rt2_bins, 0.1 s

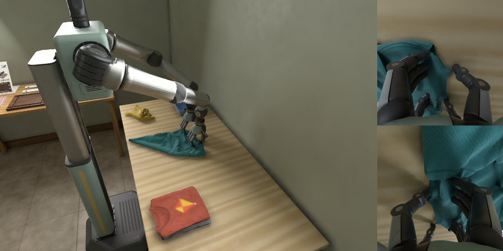R 555 -29 19, -6 5 -100, -100 0 6, 44, tips 0 -31 144, 23 31 147, 0 30 147, -23 30 147. L 555 106 20, -6 -4 -100, 100 0 -6, 49, tips 0 34 145, 23 -32 147, 0 -33 146, -23 -33 146. Base. Camera 131 -1022 897, 28 77 -57, 94 -34 0

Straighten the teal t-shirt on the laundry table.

0 128 128 127 128 128 128 193 128 132 127 128 126 128 128 126 128 128 126 128 127 128 127 128 128 128 177 128 124 126 128 130 127 128 130 127 128 130 127 128 128 128
